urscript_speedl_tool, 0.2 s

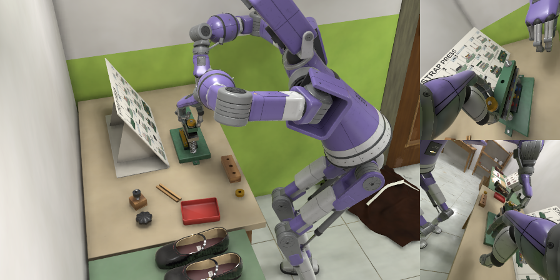R -51 1013 1711, 0 100 0, -2 0 -100, 49, tips 15 15 124, 24 79 126, 7 79 126, -10 40 66. L -99 997 1466, 1 100 0, 87 -1 -49, 39, tips 15 -20 124, 24 -74 126, 7 -74 126, -10 -40 66. Base. Camera 1155, -2 59 80, 100 3 0

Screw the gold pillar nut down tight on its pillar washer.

speedl(in_tool([0.000, 0.000, 0.000, 0.00, 0.00, 0.00]), a=5) # right
rq_move(124) # right
set_thumb([0.000, 0.000, 0.000]) # right
set_index([0.000, 0.000, 0.000]) # right
set_middle([0.000, 0.000, 0.000]) # right
set_ring([0.000, 0.000, 0.000]) # right
speedl(in_tool([0.001, -0.001, -0.005, -0.02, 0.02, -2.03]), a=5) # left
rq_move(152) # left
set_thumb([0.000, 0.000, 0.000]) # left
set_index([0.000, 0.000, 0.000]) # left
set_middle([0.000, 0.000, 0.000]) # left
set_ring([0.000, 0.000, 0.000]) # left
set_base([0.000, 0.000, 0.00])
